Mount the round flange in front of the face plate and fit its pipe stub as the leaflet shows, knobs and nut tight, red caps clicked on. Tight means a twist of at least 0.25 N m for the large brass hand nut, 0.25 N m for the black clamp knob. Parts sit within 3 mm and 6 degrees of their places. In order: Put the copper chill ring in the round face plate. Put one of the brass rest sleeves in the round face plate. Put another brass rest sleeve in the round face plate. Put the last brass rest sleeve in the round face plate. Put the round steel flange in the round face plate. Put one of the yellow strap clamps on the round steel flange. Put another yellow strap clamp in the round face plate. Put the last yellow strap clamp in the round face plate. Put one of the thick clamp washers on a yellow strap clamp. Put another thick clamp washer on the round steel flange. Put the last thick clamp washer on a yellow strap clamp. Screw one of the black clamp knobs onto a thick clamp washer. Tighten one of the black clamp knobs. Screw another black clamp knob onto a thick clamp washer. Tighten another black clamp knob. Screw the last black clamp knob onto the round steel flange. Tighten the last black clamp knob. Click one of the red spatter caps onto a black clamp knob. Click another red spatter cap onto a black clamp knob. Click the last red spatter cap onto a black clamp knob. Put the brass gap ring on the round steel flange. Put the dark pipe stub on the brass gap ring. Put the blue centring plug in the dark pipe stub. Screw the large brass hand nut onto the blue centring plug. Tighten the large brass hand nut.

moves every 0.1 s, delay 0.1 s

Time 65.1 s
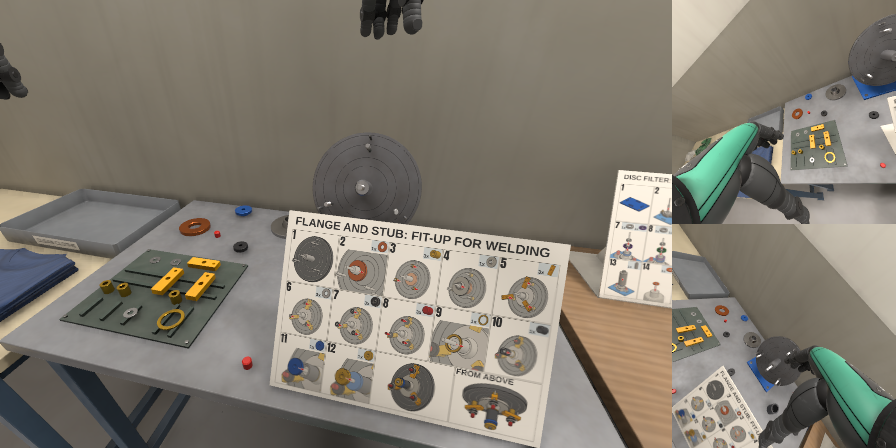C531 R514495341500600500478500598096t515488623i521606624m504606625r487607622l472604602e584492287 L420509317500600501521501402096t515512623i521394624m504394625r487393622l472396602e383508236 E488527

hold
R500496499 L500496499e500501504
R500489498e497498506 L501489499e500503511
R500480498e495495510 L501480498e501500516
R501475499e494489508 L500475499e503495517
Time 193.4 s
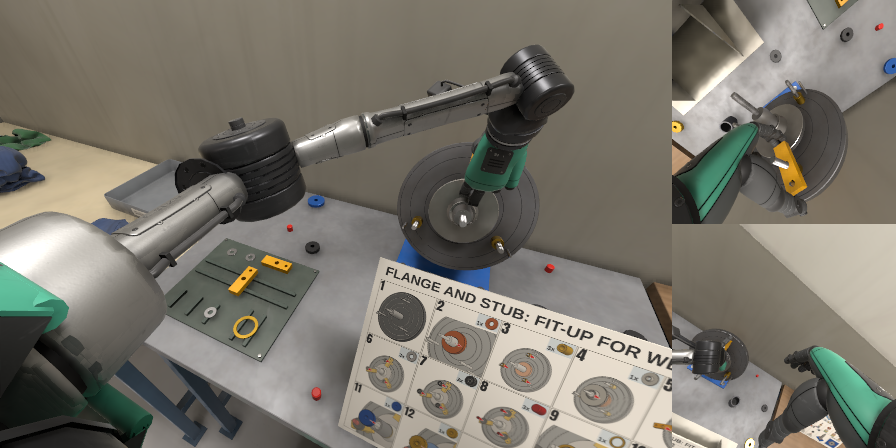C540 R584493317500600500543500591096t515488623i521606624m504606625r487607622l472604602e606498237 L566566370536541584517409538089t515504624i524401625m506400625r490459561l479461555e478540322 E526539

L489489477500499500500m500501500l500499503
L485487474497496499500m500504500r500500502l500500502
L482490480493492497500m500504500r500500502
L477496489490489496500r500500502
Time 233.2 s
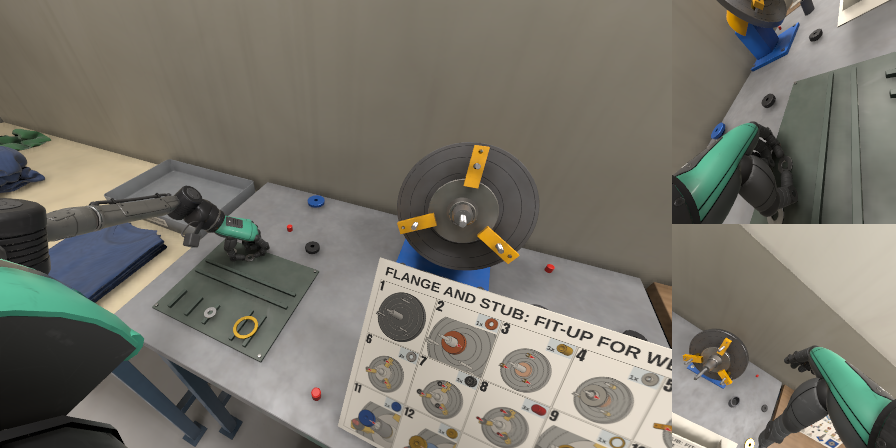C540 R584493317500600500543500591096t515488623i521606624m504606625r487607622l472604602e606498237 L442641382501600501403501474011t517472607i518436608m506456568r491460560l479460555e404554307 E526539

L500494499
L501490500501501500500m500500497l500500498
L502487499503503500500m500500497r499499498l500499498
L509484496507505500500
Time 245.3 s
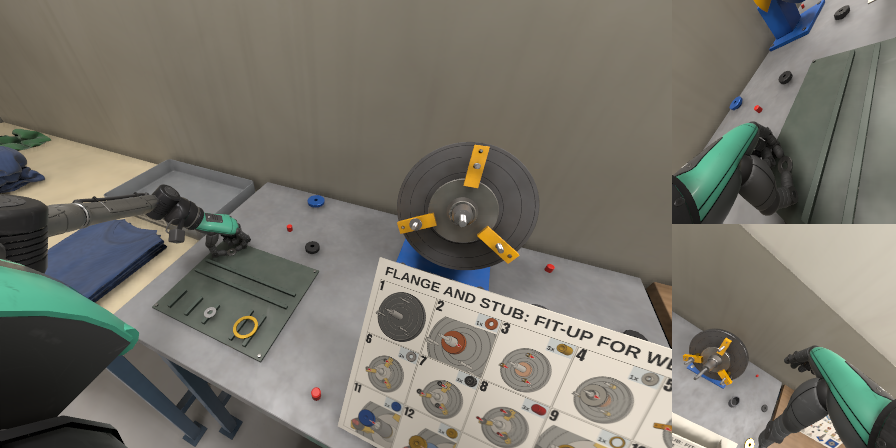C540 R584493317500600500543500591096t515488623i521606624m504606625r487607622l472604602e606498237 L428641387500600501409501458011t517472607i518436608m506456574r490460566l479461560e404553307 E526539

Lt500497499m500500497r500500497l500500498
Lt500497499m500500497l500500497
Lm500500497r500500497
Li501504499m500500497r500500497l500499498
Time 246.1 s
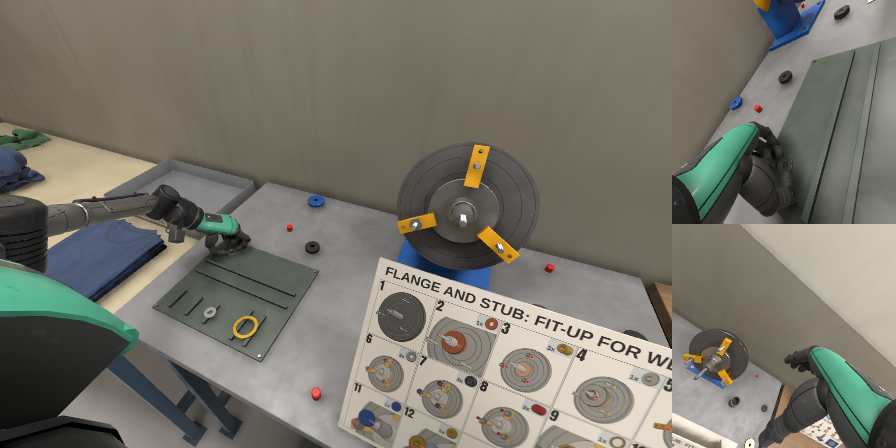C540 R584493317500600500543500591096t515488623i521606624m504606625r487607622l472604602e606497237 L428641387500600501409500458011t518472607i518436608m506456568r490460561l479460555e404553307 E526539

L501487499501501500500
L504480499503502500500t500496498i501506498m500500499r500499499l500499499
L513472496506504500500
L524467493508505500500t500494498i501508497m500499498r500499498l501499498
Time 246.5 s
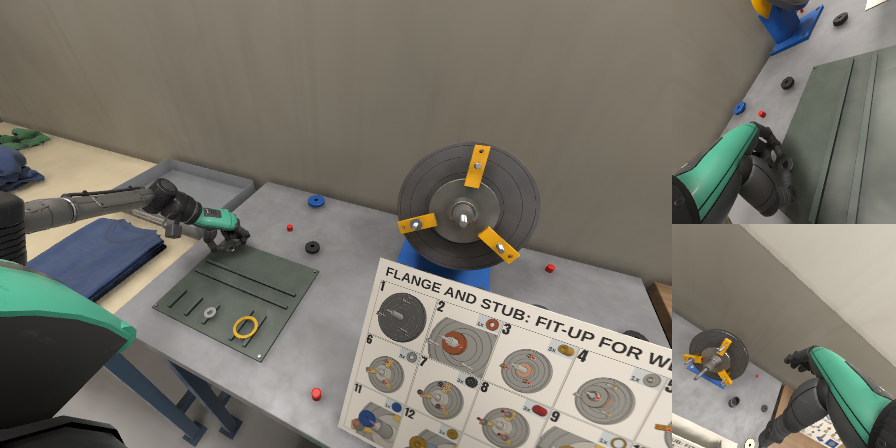C540 R584492317500600500543500591096t515488623i521606624m504606625r487607622l472604602e606497236 L430633386500600505408502461011t518472607i518436608m506456567r490459560l478459554e399548304 E526539

L534465491511506499500
L541467489511507499500t500493497i501509496m500500497r500499498l500499498
L544470489511507499500
L546472488511507499500m500499498r500499498
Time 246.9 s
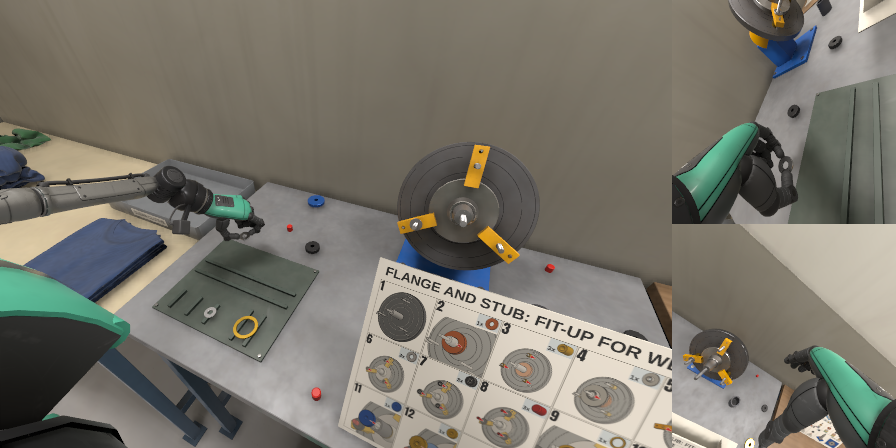C540 R584492317500600500543500591096t515488623i521606624m504606625r487607622l472604602e606497237 L446620383501598521405508470011t518472607i518436608m506456564r490458558l478458552e393542297 E526539

L547473488511506499500i501507497l500500499
L547474488511506499500t500496498i501505498
L548476488511507498500t500497498m500500501l501501500
L548476488511507498500m500501501r500501501l501501501
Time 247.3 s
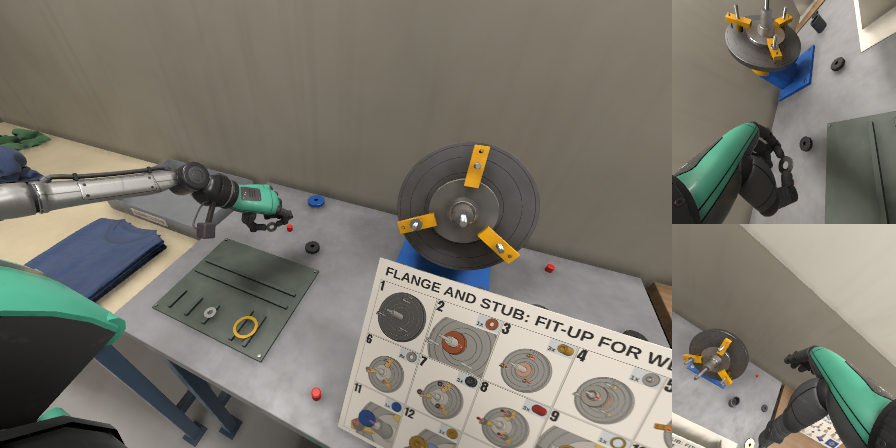C540 R584492317500600500543500591096t515488623i521606624m504606625r487607622l472604602e606497237 L466609379505593536403513481011t518472607i518436608m506455564r490457556l478458551e392540296 E526539

L548476488510507499500m500501502r500501502
L548476488510507500500l500500501
L548476488511507500500e509499512
L548476488512507499500
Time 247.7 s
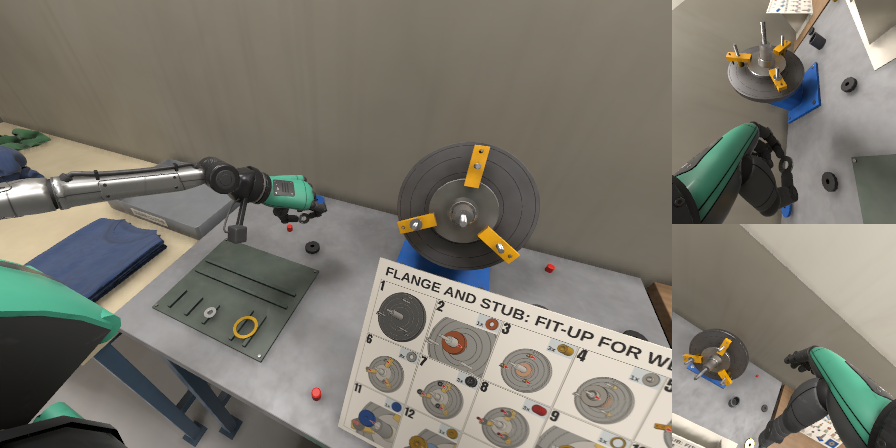C540 R584493317500600500543500591096t515488623i521606624m504606625r487607622l472604602e606497236 L487598374510586549401515493011t518472607i518436608m506456565r490458558l478459553e394540300 E526539

L547476488512507499500
L547477488511508500500
L547476489512508501500
L547476489512508501500
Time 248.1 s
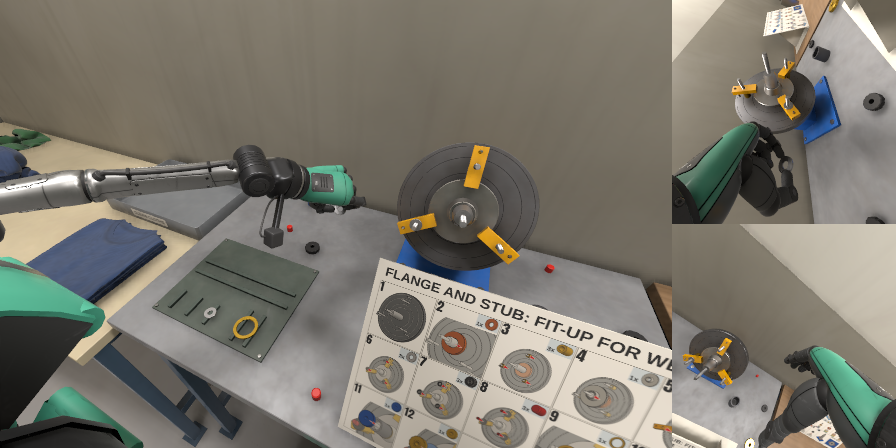C540 R584493317500600500543500590096t515488623i521606624m504606625r487607622l472604602e606498237 L507588370516577562401515507011t518471607i518437608m506456566r490458558l478459553e401542306 E526539

L547476488512508501500
L547475488512508501500e525501520
L547475488513508501500
L547475488513508501500
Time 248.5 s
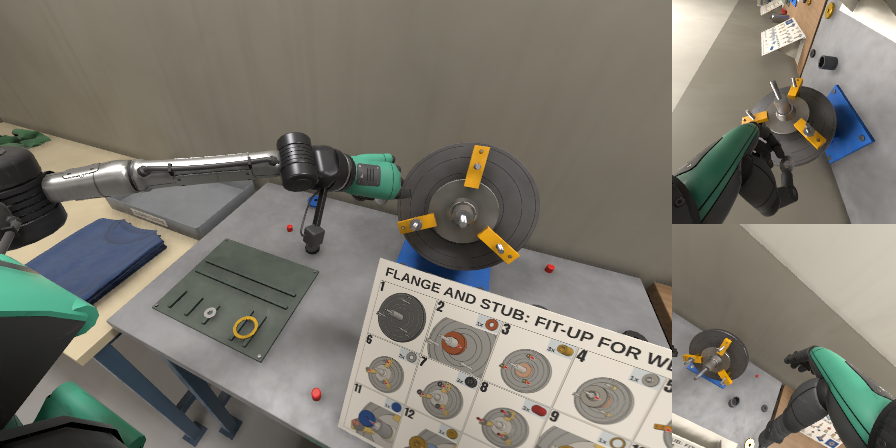C540 R584493317500600500543500591096t515488623i521606624m504606625r487607622l472604602e606498236 L527577365523565572403511520011t518471607i518437608m506456566r490458558l478459553e412543315 E526539

L547476488512509501500t499496498l501500501
L547476489512509501500i501506497l501500500
L546477490512508501500t499495498i501507497m500500499r500499499l500500499
L544478492512508501500t500494497i501508496m500499498r500499498
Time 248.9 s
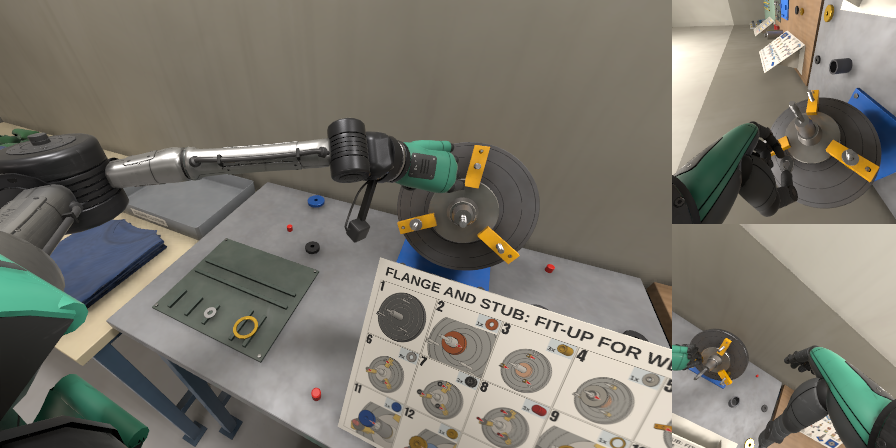C540 R584493317500600500543500591096t515488623i521606624m504606625r487607622l472604602e606497236 L547567361530553579406505533010t517471607i518437608m506456565r490458558l479459553e427543322 E526539

L537482494510507501500t500493497l500499499
L529488497507505501500i502509496l500499499
L518494501505503500500m500500499e516495504
L510499504t500495498i501507497r500500499
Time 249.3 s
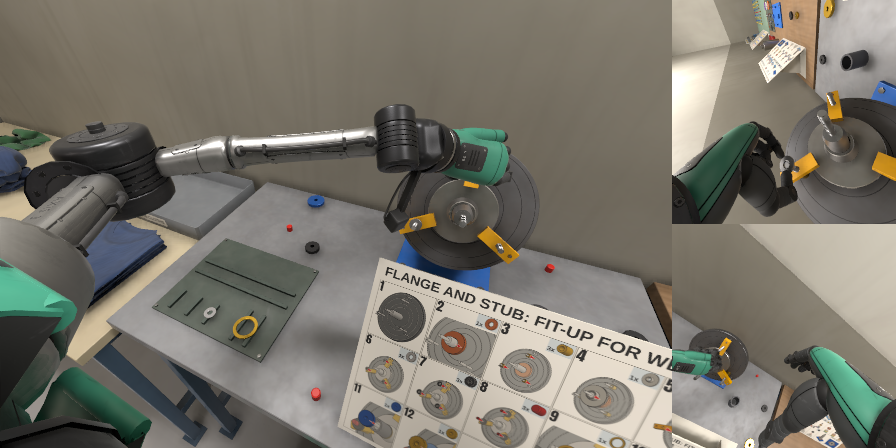C540 R584493317500600500543500590096t515488623i521606624m504606625r487607622l472604602e606497237 L560561360536544582409499540011t517471607i518437608m506455563r490457557l478458551e437541325 E526539

L504500504t500497498i501505497
L502500502m500501501r500500501l501501501
L500500501m500501502
Lr500501502l501501502
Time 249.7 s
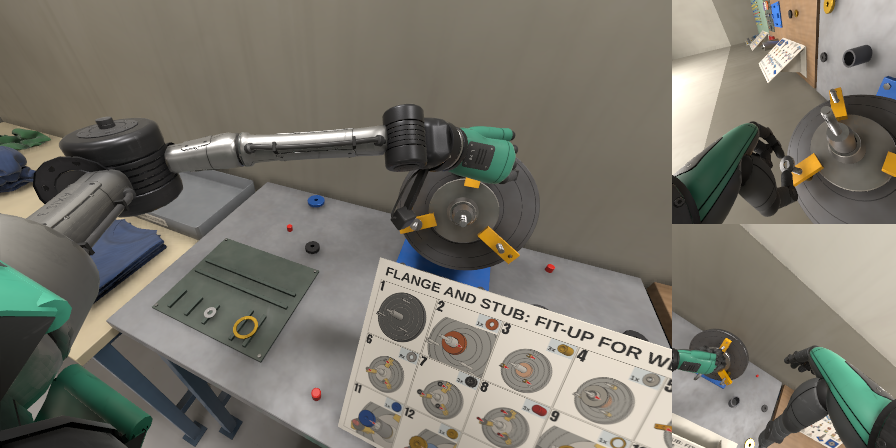C540 R584493317500600500543500591096t515488623i521606624m504606625r487607622l472604602e606497236 L562561361536543582409499541010t518471607i518437608m506456564r490457557l478459552e439541326 E526539

hold
hold
L500500501502500499500
L501500502504500499500
L501499502504500498500
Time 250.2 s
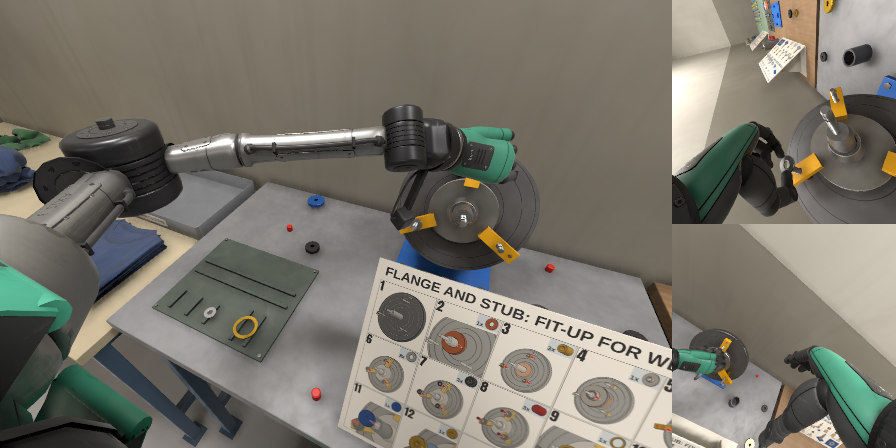C540 R584493317500600500543500591096t515488623i521606624m504606625r487607622l472604602e606497237 L561561362537542583409499541010t518471607i518437608m506456565r490458558l479459553e439542325 E526539

L501499502503501498500
L501500502503501499500
L501500502503500499500
L501501502
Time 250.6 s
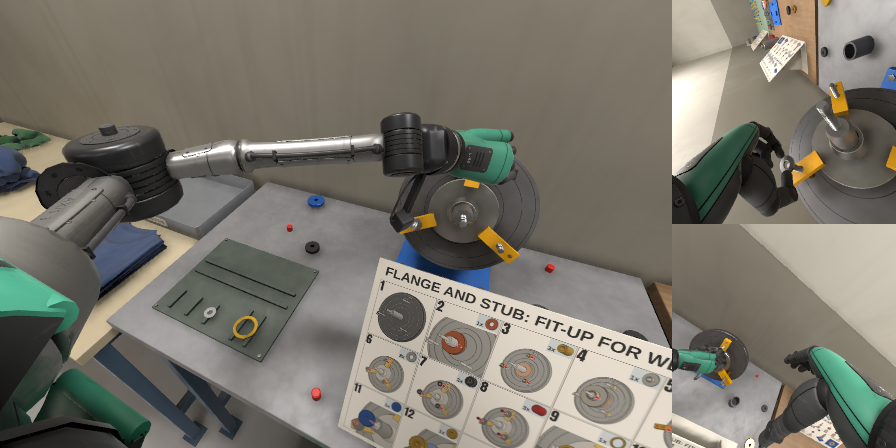C540 R584493317500600500543500591096t515488623i521606624m504606625r487607622l472604602e606497236 L562561363538537585409499541010t518471607i518437608m506456565r490458558l479459553e438543325 E526539

L502502504
L502502505
L502502504
L501501503
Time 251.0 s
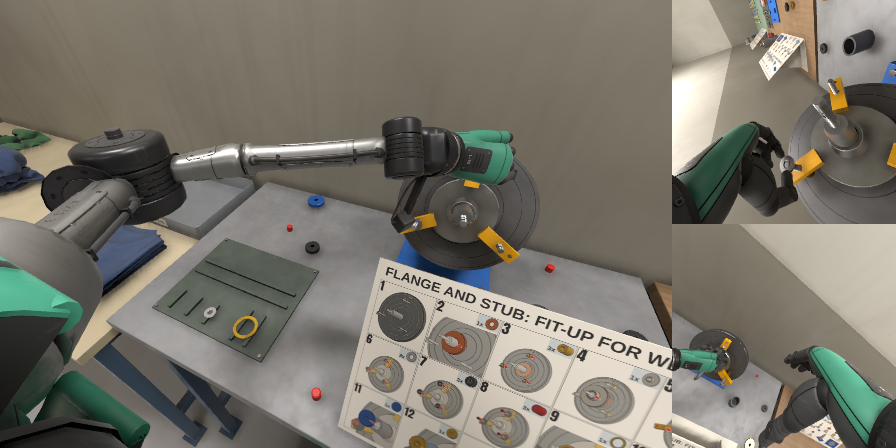C540 R584493317500600500543500591096t515488623i521606624m504606625r487607622l472604602e606497236 L563562364538536585409499541010t518471607i518437608m506456565r490458558l479459553e439544325 E526539

L501501502
hold
hold
hold
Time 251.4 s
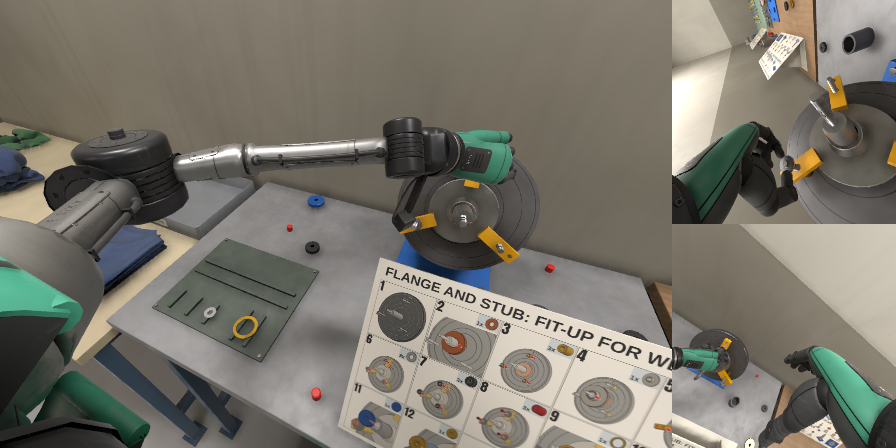C540 R584493317500600500543500591096t515488623i521606624m504606625r487607622l472604602e606497236 L563562365538536585409499541010t518471607i518437608m506456565r490458558l479459553e440544325 E526539

L503503506
L505506512
L506507514
L505505512
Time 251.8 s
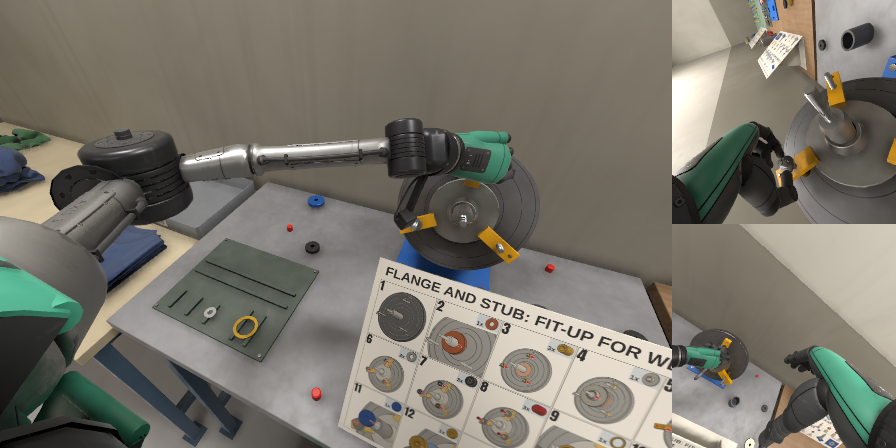C540 R584493317500600500543500591096t515488623i521606624m504606625r487607622l472604602e606497237 L565564369538536585409499541010t518471607i518437608m506456565r490458558l479459553e442545326 E526539

L504504509
L503502506
L501501503t500496498m500500501
Lt500495498i501506498m500499500r500499499l500500499
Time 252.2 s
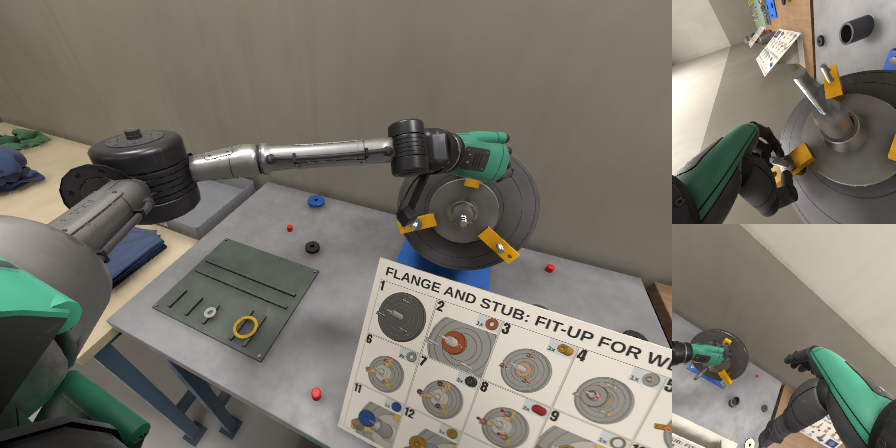C540 R584492317500600500543500591096t515488623i521606624m504606625r487607622l472604602e606497237 L566565372538536585409499541010t518471607i518436608m506456565r490458558l479459553e444545326 E526539

Li501507498m500499499r499499498l500499499
Lt500494497m500500498l500499498
Lt500495498i501506498m500500499r500500499l500500499
Lt500498499i500502499r501500500l500501500
Lt500501500i500499500m500500501r501500501l500501501
Lt500502500i500498500r500500501
Lt500503500i500498500
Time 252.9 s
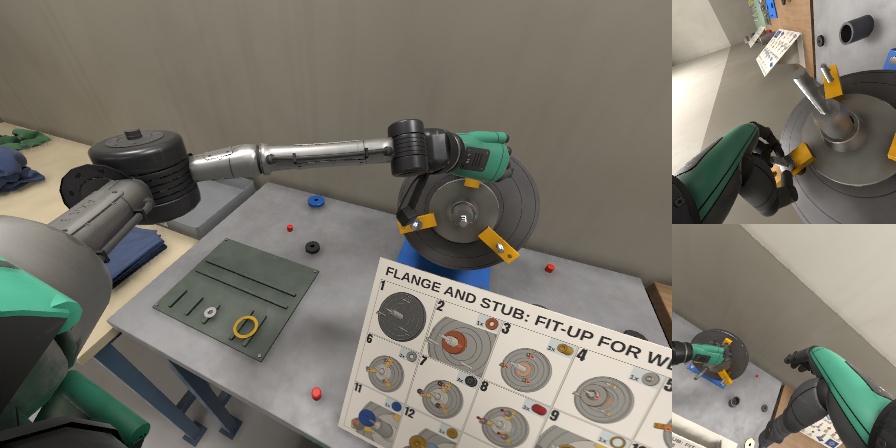C540 R584492317500600500543500591096t515488623i521606624m504606625r487607622l472604602e606497237 L566565372538536585409499541011t518472607i518436608m506455564r491458557l478459552e444545326 E526539

Lt500503500i500497500
Lt499506500i499494500m500500502r500501501l501500501
Lt499506500i499493500m500502504r500502504l500500503
Lm500501505r500501504l500501503
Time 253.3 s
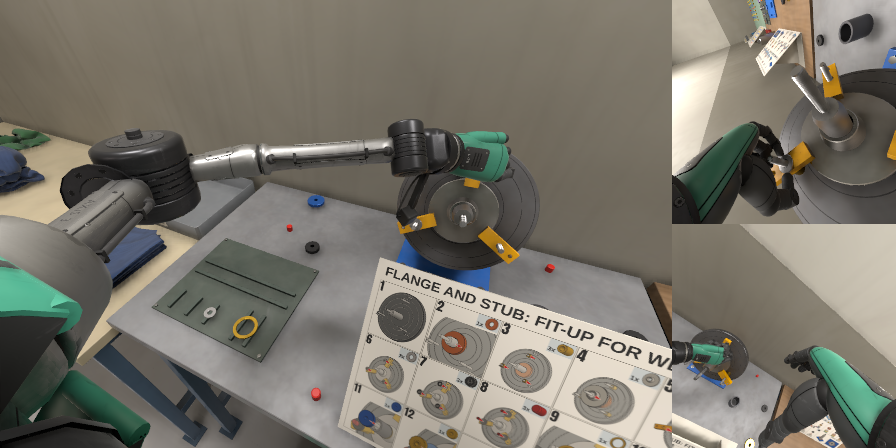C540 R584493317500600500543500591096t515488623i521606624m504606625r487607622l472604602e606497236 L566566372538536585409499541019t517477607i517431608m506456566r490458558l478460553e444545326 E526539

Li499497500m500500505r500500504
L499499497m500499507r500499503l500500502
L494493486m500500504r500500502l501500502
L485487474498500501500r499500502
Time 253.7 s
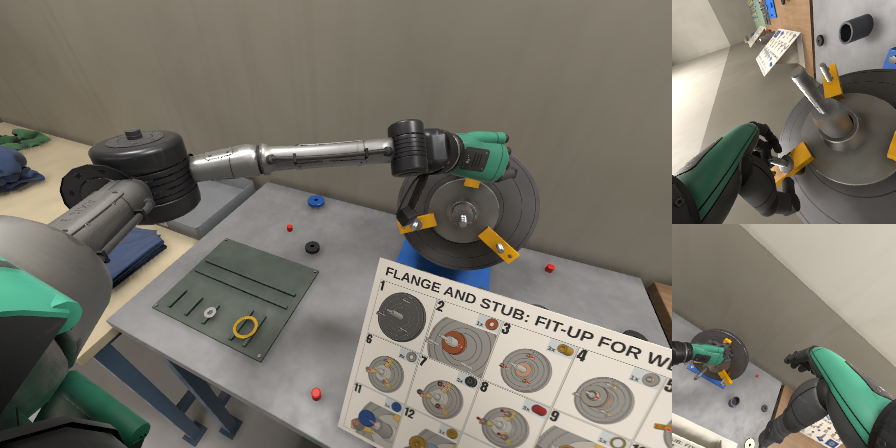C540 R584493317500600500543500591096t515488623i521606624m504606625r487607622l472604602e606497236 L566565371538536585409499541024t517480607i516427608m506456574r490459563l478460556e442545326 E526539

L471486468493501504500l500500502
L459490469488502507500r500501501l500500502
L451496474485502509500r500501501
L448500479483502510500
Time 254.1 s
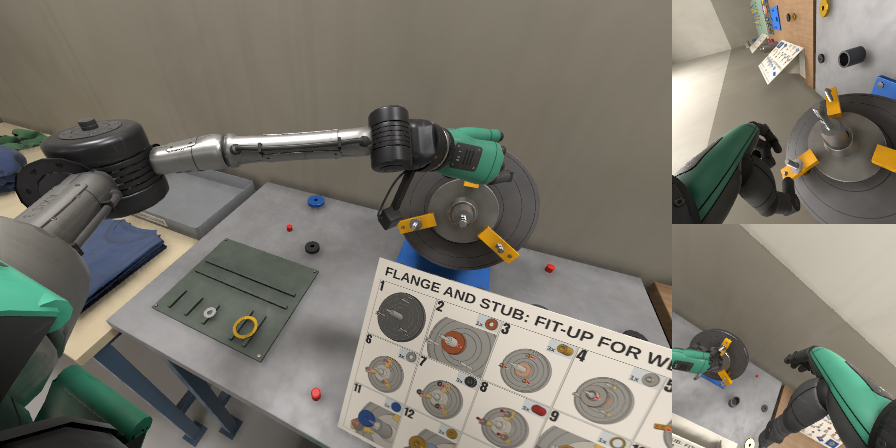C540 R584493317499600500543500591096t515488623i521606624m504606625r487607622l472604602e606497237 L553561358537547580410498543024t517480607i516426608m506456574r490459565l478460559e428538323 E526539

L446504483482502510500
L446505485482503510500
L446505486482503511500
L447506486482503511500
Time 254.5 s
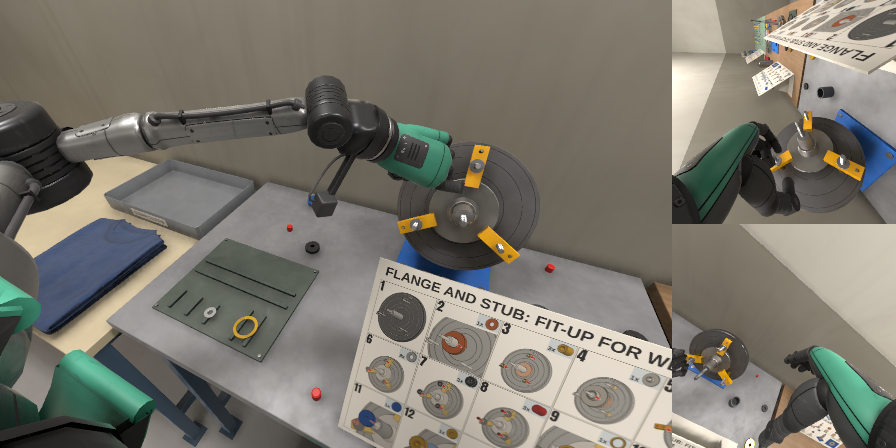C540 R584493317499600500543500591096t515488623i521606624m504606625r487607622l472604602e606498236 L530564350531569565412496547024t517480607i516426608m506456574r490460566l478460559e411534315 E526539

L447508486482503510500
L446510487483502509500
L446513490484502509500
L447516491485502509500
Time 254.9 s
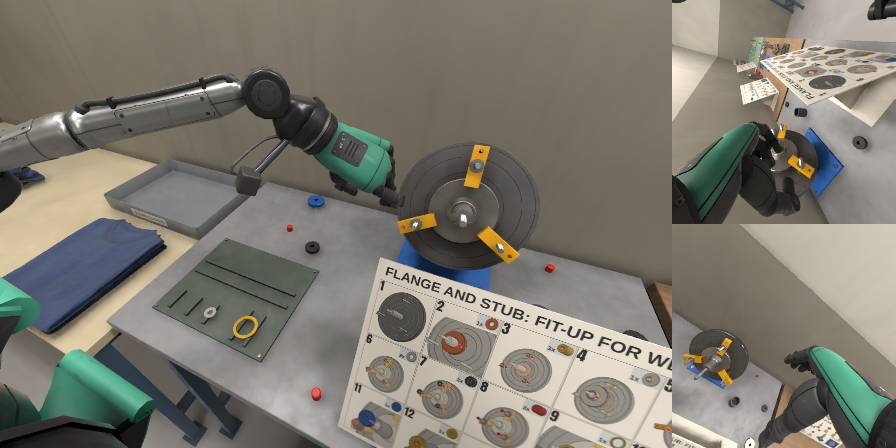C540 R584493317499600500543500591096t515488623i521606624m504606625r487607622l472604602e606497237 L508568344523586545414496551024t517480607i516426608m506456574r490460566l478460559e399534305 E526539

L448519492486502508500
L448522493487502508500
L449525495488502507500
L451528497490501506500
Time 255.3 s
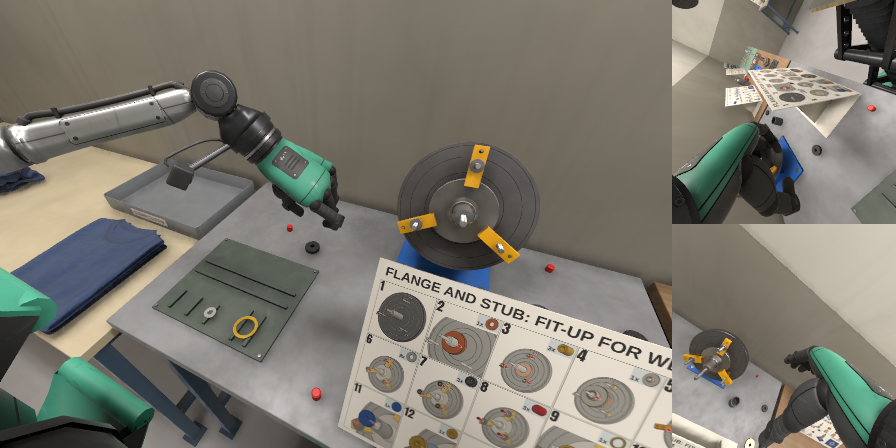C540 R584493317500600500543500591096t515488623i521606624m504606625r487607622l472604602e606497237 L486577340514595528416497554024t517480607i516426608m506456574r490460566l478460559e391535295 E526539

L452531498491501505500
L453533499493501504500
L455536500495501503500
L457538501496500503500
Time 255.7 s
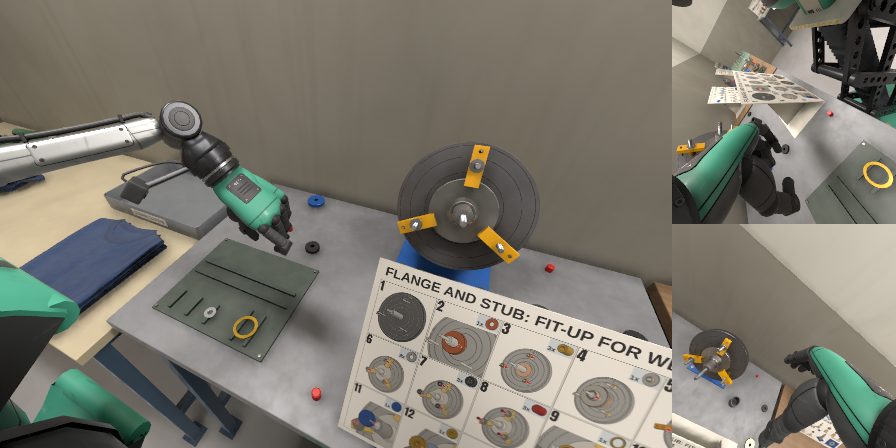C540 R584493317500600500543500591096t515488623i521606624m504606625r487607622l472604602e606497236 L466590339509598517417498556024t517480607i516426608m506456574r490460566l478460559e386535287 E526539

L459539502496500502500
L460540503497500502500
L461541503498500502500
L462542503497500502500
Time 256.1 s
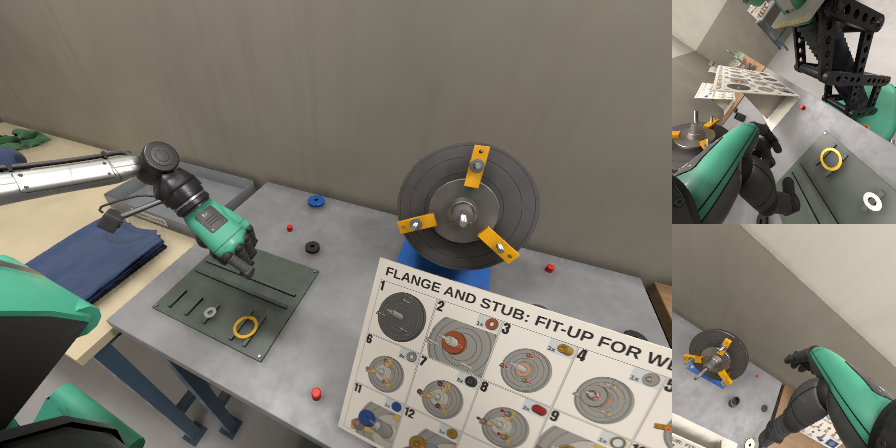C540 R584493317500600500543500591096t515488623i521606624m504606625r487607622l472604602e606497237 L448607340506599512417498556024t517480607i516426608m506456574r490460566l478460559e385535284 E526539

L464542502496501502500
L466541502496501503500
L473536502496501503500
L481529502496501503500
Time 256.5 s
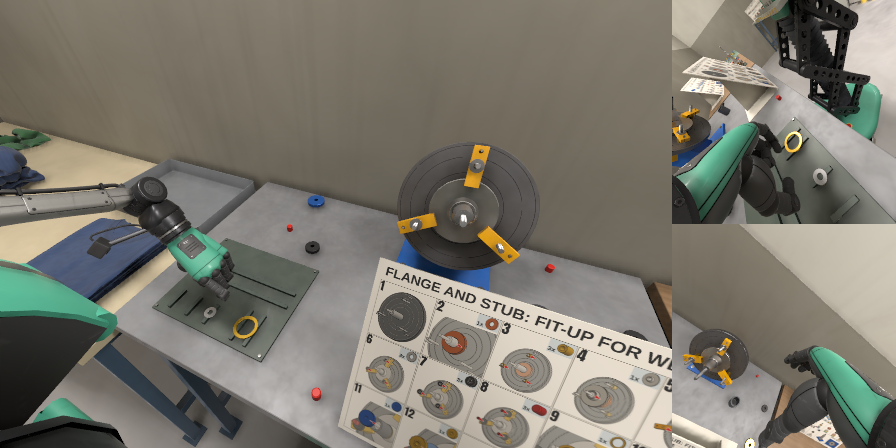C540 R584492317500600500543500591096t515488623i521606624m504606625r487607622l472604602e606497236 L433625341504600506418499557024t517480607i516426608m506456574r490460566l478460559e387537288 E526539

L490521501497500503500
L496514501498500502500
L499507500
L500503500499500501500
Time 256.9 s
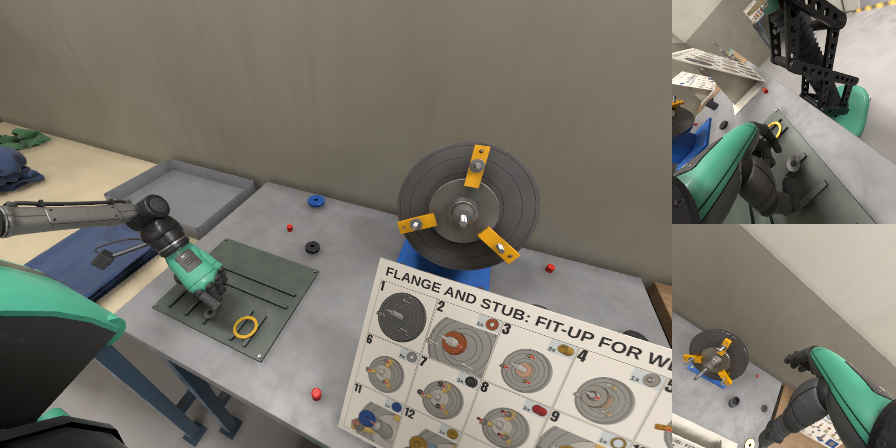C540 R584493317500600500543500591096t515488623i521606624m504606625r487607622l472604602e606497236 L429633341501600501418500558024t517480607i516426608m506456574r490460566l478460559e389540292 E526539

hold
L500500500
hold
hold
hold
